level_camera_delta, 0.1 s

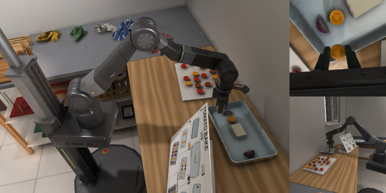R 259 850 720, 0 100 0, -29 0 -96, 32. Base. Camera 938, -9 71 70, 99 13 0

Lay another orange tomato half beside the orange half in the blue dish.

R501528477500493500498 B500500500
